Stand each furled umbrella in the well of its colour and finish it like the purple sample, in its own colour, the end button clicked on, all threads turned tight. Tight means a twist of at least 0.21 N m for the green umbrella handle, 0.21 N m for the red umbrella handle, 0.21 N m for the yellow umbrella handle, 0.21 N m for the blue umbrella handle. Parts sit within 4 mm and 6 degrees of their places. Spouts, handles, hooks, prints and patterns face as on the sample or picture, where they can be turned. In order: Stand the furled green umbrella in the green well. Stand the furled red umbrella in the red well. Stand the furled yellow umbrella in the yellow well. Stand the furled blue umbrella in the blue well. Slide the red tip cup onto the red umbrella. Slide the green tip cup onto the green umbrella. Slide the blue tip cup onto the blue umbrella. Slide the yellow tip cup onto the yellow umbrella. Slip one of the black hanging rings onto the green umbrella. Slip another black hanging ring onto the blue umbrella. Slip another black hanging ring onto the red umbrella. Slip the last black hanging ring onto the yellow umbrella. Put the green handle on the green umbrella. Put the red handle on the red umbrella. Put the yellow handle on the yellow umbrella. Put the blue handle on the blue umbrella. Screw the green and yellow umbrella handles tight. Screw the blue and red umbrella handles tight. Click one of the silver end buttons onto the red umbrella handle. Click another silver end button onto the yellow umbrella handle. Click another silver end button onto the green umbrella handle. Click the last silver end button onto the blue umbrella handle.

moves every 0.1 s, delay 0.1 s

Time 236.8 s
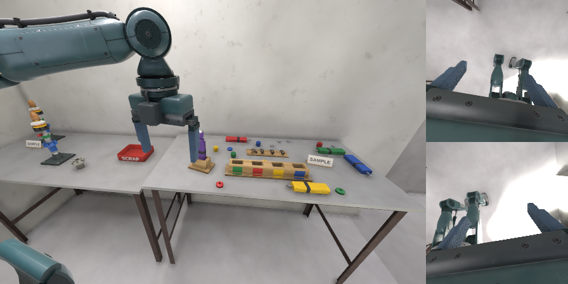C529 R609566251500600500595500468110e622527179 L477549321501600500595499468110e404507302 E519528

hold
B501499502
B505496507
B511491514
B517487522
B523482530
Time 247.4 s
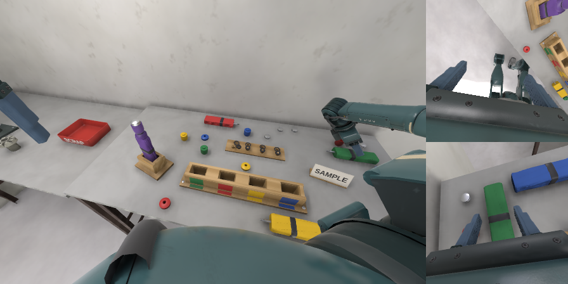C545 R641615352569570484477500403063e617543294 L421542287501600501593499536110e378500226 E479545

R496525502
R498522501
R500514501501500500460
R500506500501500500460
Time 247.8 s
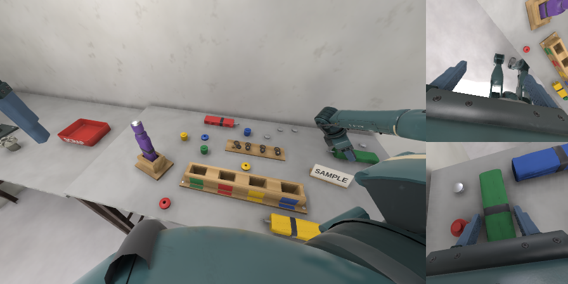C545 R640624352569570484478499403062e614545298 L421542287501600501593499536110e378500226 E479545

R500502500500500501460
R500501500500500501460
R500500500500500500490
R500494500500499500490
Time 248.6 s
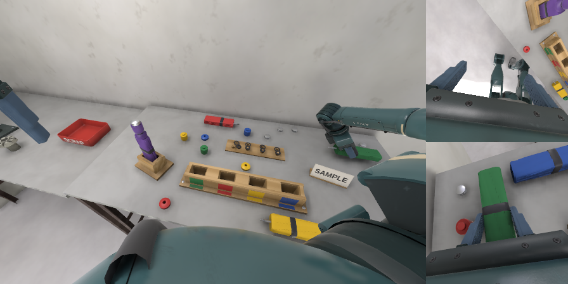C545 R638617352568572486476503403050e616544296 L421542287501600501593499536110e378500226 E479545

R451466491516508504500
R442471489519509504500
R439476489520510505500
R437479489521511506500
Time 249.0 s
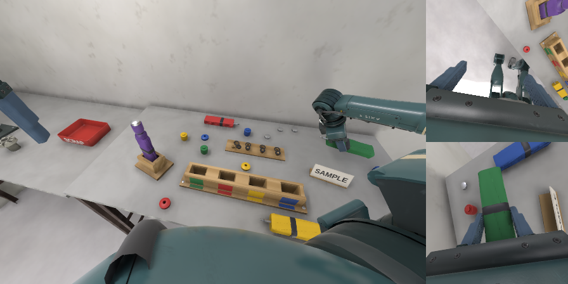C545 R617604348563578497465525410050e620541289 L421542287501600501593499536110e378500226 E479545

R437482490522512507500
R435484490522513509500
R435485489523514510500
R435485489523514511500e488495521 Le500500499
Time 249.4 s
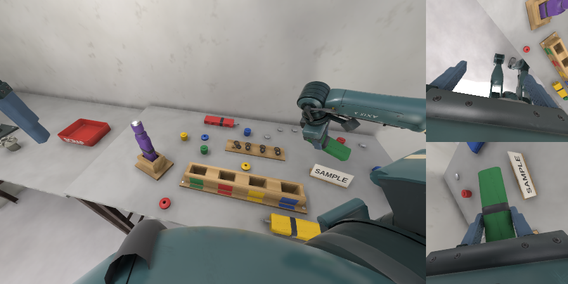C545 R591596344554583513446545429050e620541290 L421542287501600501593499536110e378500226 E479545

R435486490523514511500
R434486491523514513500
R434489489521514514500
R434489489521514515500
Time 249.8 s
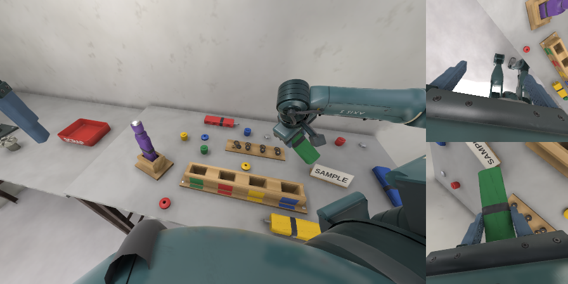C545 R564590340543585531426553459050e614539300 L421542287501600501593499536110e378500226 E479545

R433489490521514515500e455490543
R432488489520514516500e446477543
R432488489519513517500e438465538
R433489489518512517500e431458530
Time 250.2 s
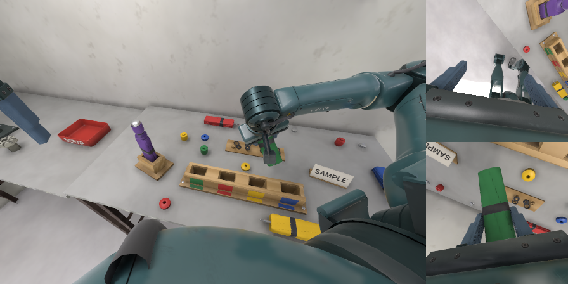C545 R533585334531581549408539493050e589530321 L421543287501600501593499536110e378500226 E479545

R434490489516512517500e425456521
R434490488515511517500e421454510
R433491487514510516500e417456499
R436494488512508514500e424473494
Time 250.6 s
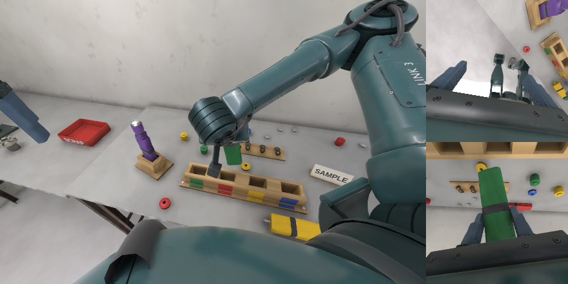C545 R509582330523576561403519512050e565516326 L421542287501600501593499536110e378500226 E479545

R441497489510507513500e436492494
R458503492507504510500
R479507496504502506500
R493509499
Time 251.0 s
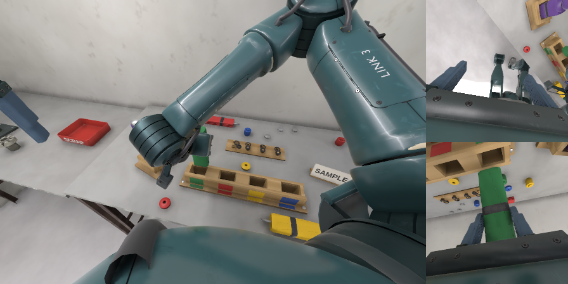C545 R489582326517571568402502522050e539510324 L421542287501600501593499536110e379500226 E479545

R498508500
R500505500
hold
hold
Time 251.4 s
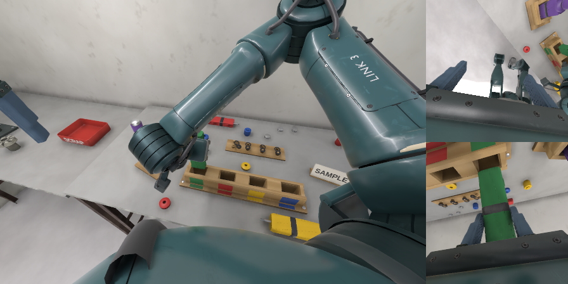C545 R487584326516571568402500522050e536512325 L421542287501600501593499536110e379500226 E479545

hold
R500502499
R499504498
R499507498
R499509498
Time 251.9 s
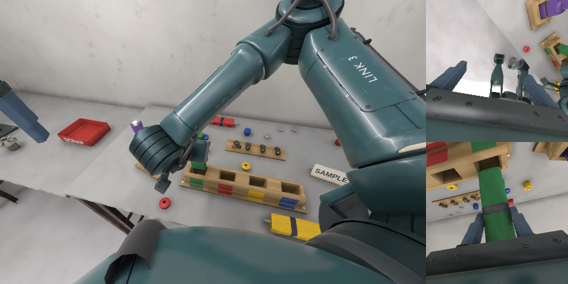C545 R487585325516571568402500522050e535512325 L421542287501600501593499536110e378500226 E479545

R499512498499500501500
R500513499
R500515500
R500516500
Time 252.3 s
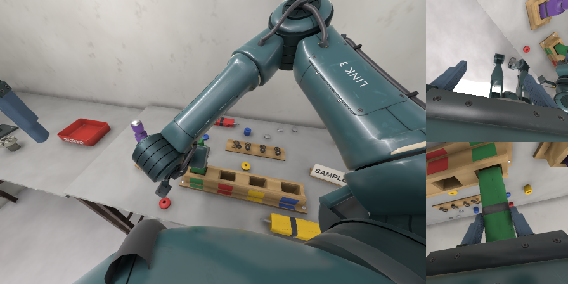C545 R487590325515572568403500522050e534515326 L421542287501600501593499536110e379500226 E479545

R500516500
R500515500
R500513500
R500510500
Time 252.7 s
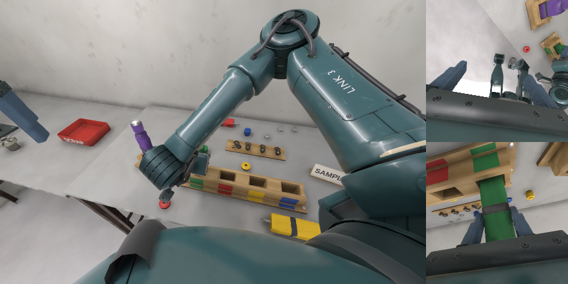C545 R487597325515572568403500522050e532520326 L421542287501600501593499536110e378500226 E479545

R500508500
R500505500
R500503500
hold
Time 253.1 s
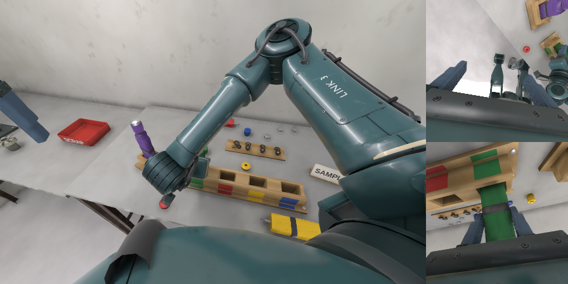C545 R487600325515572568403500522050e531522327 L421542287501600501593499536110e379500226 E479545

hold
R500500500
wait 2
R500500500500500499517
hold
